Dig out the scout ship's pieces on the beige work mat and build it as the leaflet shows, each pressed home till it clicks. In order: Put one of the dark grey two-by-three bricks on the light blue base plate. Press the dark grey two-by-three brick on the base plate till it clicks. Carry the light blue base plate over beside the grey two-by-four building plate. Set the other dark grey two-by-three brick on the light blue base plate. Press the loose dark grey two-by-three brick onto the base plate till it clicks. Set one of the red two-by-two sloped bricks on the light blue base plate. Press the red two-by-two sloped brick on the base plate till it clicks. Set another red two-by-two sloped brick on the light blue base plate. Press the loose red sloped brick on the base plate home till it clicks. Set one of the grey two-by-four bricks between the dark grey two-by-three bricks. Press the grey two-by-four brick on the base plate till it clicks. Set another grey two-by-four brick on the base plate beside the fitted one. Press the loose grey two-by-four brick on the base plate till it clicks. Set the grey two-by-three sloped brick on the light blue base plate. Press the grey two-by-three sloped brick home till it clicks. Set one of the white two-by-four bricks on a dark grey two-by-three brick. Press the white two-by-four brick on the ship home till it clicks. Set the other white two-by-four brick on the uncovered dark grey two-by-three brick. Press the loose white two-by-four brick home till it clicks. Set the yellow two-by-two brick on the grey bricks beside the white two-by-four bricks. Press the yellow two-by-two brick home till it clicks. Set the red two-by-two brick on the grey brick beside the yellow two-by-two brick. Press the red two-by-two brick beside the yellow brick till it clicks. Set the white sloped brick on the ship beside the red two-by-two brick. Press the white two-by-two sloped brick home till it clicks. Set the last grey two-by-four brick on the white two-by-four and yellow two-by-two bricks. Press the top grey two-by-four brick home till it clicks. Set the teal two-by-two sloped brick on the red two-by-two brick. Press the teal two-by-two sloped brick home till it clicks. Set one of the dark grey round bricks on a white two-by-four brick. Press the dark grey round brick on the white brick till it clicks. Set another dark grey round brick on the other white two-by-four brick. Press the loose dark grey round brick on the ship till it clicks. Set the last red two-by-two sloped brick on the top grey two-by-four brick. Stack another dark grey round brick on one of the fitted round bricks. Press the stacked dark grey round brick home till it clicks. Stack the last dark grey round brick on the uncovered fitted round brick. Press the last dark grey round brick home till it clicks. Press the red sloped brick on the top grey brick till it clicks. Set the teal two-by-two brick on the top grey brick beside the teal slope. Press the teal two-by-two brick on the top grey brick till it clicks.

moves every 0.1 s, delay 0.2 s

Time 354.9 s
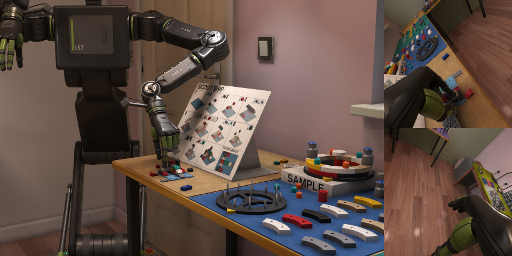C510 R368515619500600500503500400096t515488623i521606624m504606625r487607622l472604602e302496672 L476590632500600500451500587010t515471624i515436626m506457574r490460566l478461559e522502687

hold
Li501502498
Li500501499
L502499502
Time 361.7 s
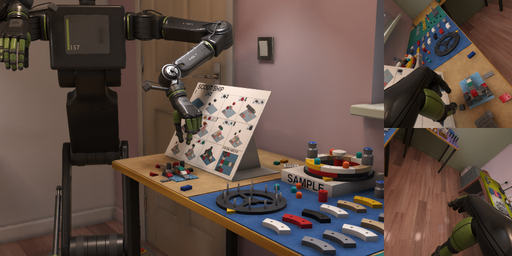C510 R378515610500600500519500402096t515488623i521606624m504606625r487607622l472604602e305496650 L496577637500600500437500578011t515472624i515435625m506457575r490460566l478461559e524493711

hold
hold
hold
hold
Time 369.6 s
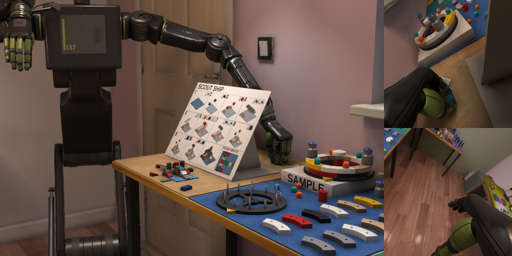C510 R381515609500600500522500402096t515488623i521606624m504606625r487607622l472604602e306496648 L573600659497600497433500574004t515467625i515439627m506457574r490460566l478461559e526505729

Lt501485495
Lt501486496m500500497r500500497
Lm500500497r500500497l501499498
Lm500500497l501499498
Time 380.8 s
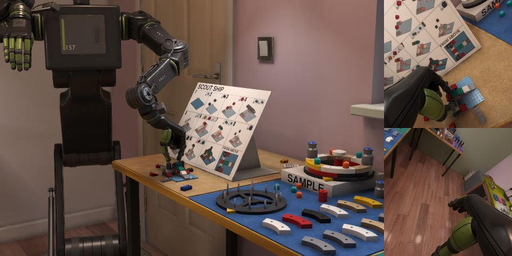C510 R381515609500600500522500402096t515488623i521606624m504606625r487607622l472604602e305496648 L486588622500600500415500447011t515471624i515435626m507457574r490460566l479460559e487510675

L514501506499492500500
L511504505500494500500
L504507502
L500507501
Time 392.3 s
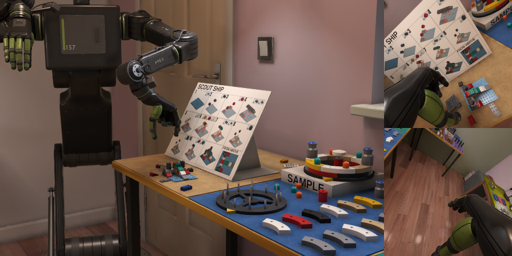C510 R381515609500600500522500402096t515488623i521606624m504606625r487607622l472604602e305496648 L479567629502600498415500447040t515491624i515415625m506457575r490459566l478461559e496499678

L499496502
hold
hold
hold
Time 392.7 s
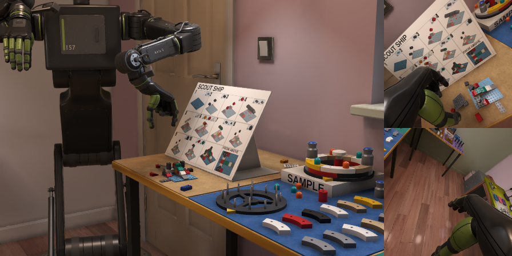C510 R381515609500600500522500402096t515488623i521606624m504606625r487607622l472604602e305496648 L477563631500600499415500447040t515491624i515415625m506457575r490459566l478461559e497496678

hold
hold
hold
hold
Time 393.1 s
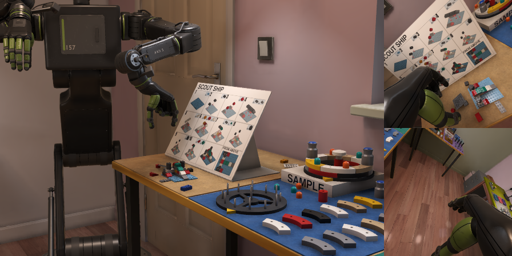C510 R381515609500600500522500402096t515488623i521606624m504606625r487607622l472604602e305496648 L477563631500600499415500447040t515491624i515415625m506457575r490459566l478461559e497496678

hold
hold
hold
hold
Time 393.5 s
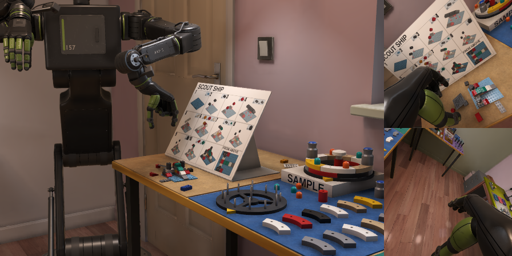C510 R381515609500600500522500402096t515488623i521606624m504606625r487607622l472604602e305496648 L477563631500600499415500447040t515491624i515415625m506457575r490459566l478461559e497496678

done
